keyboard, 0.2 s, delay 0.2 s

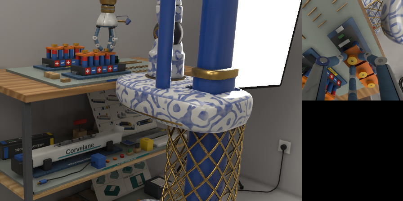R -182 198 1689, 0 100 0, -26 0 -96, 32, tips 0 -24 147, 21 12 146, -21 12 146. Base. Camera 1186, 1 24 97, 100 -5 0

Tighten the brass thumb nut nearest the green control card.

> q6 x13 index -2 -1 0 middle 2 -1 0
